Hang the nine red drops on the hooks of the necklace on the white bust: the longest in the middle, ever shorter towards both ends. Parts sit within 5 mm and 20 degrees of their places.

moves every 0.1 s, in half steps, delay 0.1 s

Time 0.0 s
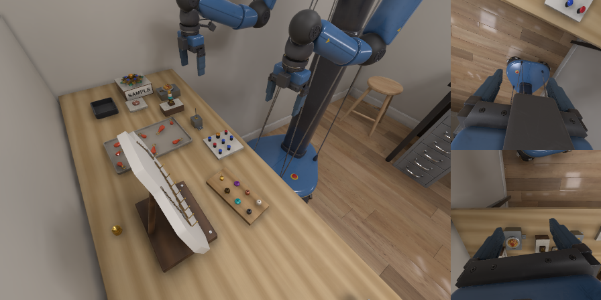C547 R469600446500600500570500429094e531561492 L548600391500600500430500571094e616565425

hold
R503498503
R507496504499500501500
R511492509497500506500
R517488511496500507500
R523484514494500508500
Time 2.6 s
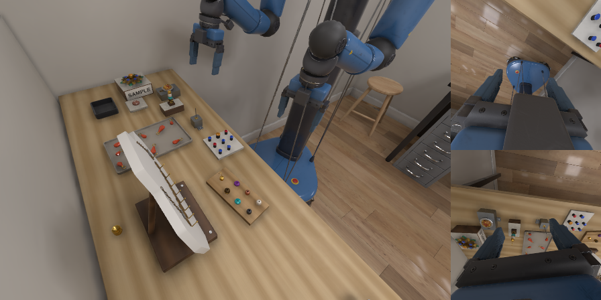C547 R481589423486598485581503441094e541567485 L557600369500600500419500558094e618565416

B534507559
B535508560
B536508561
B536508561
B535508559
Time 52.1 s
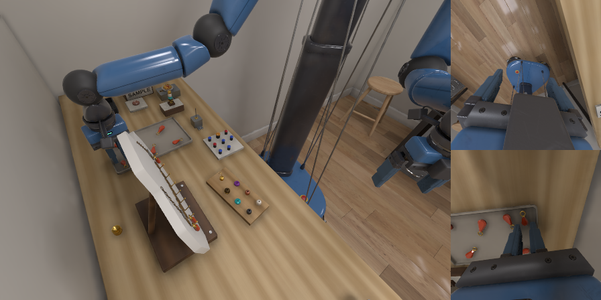C547 R425623348500600500425500434019e491549390 L605600317500600500401500512094e636565387

R500512500
R500510500
hold
R500502500
hold
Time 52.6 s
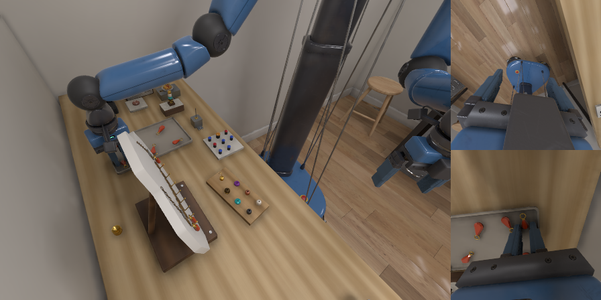C547 R425626348500600499425499434019e491548389 L605600318500600500401500512094e636565387

hold
hold
R500500500500500500481
hold
hold
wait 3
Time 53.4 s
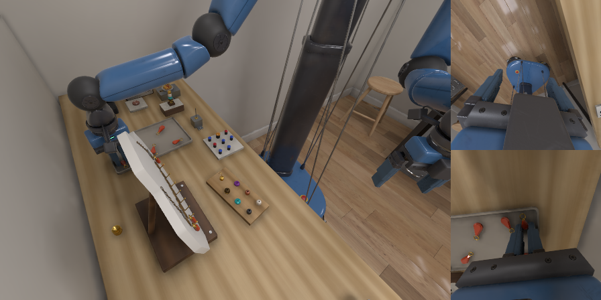C547 R425626348500600499425499434013e491548389 L605600318500600500401500512094e636565387

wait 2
R497478503
R490454504500494500500
R480430508501472507500
R477414514504448516500
R491414514510430521500
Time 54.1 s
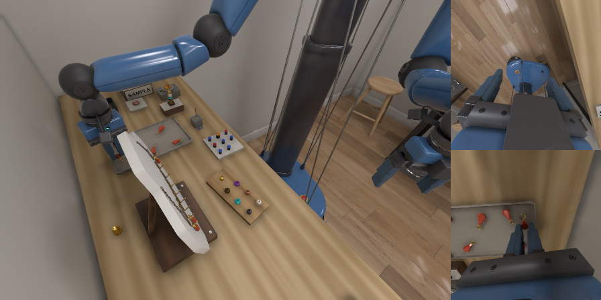C547 R422617349497600499431498427013e492549391 L605600317500600500401500512094e636565387

R511422511513422524500
R530436507514420526500
R541448504518418527500
R545460500523420526500
R548468497525422526500
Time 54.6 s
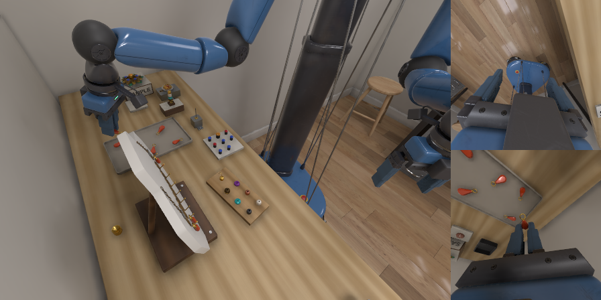C547 R426597352474596500498499400013e506558396 L605600318500600500401500512094e636565387

R547474496527422527500
R545478495530422527500
R547480493534426528500
R547482493535428530500
R545484492537428528500
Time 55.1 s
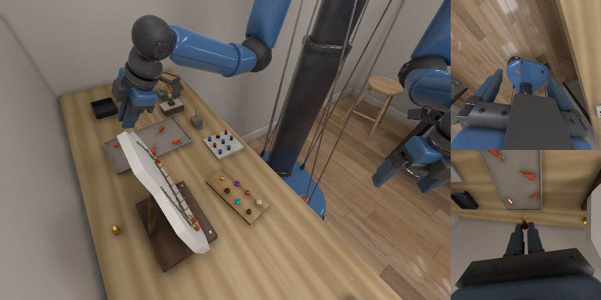C547 R439589350450587497561532428013e523565404 L605600318500600500401500512094e636565387

R545484492539430528500
R545486489542432531500
R545488489544434533500
R547490487545436534500
R548492486545436534500
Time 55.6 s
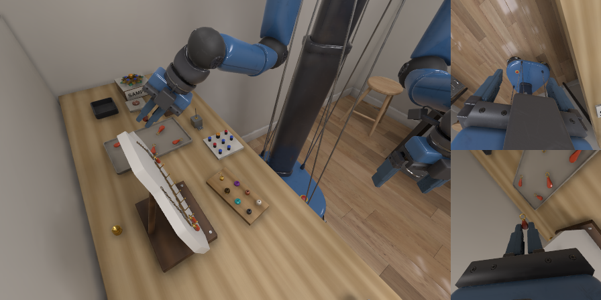C547 R452585348431571487572569496013e537567417 L605600318500600500401500512094e636565387

R548494486548438534500
R550496485551442537500
R550498482549442538500
R551502480551444540500
R552506476552446541500
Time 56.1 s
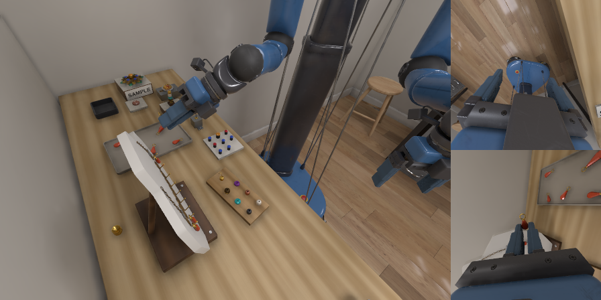C547 R466584344420554472527573563013e544566432 L605600318500600500401500512094e636565387

R554512472552448541500
R551522466552450544500
R543532461551450545500
R519544453548454543500
R495550452541462538500
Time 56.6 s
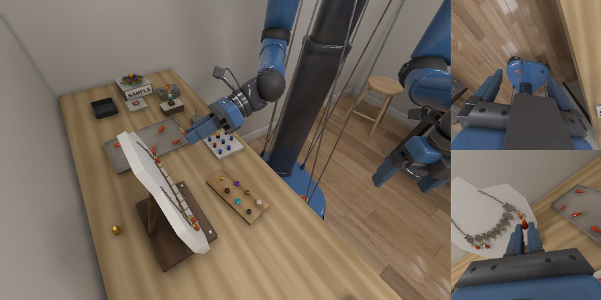C547 R480588335419537455464530589013e542564440 L605600318500600500401500512094e636565387

R480542460528474526500
R473528473514488511500
R480512486504496504500
R492504494
hold
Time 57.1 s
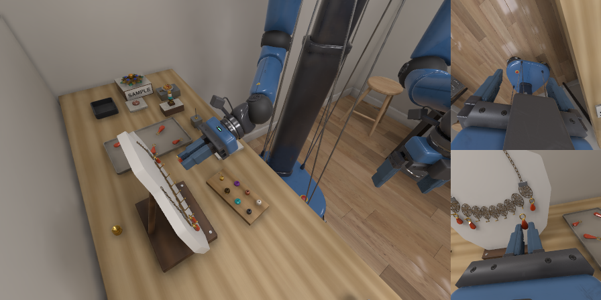C547 R476598326422531446443500582013e542566434 L605600317500600500401500512094e636565387

hold
hold
hold
hold
R489496494499500499500
R479494487
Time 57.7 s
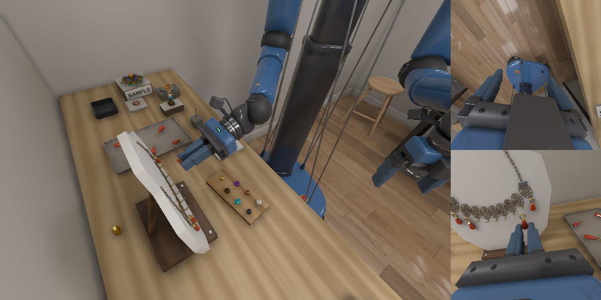C547 R475598325422531446443500582013e542566433 L605600318500600500401500512094e636565387

R479496484496502499500
R482500487494504497500
R486500489
R490504493499500499500
R493506496
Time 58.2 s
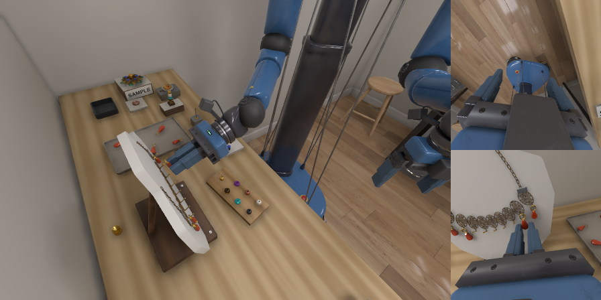C547 R470598322422531446445504583013e541567429 L605600317500600500401500512094e636565387

R493504496
R493504496
R493506496
R496508496499500501500
R497508497497500503500
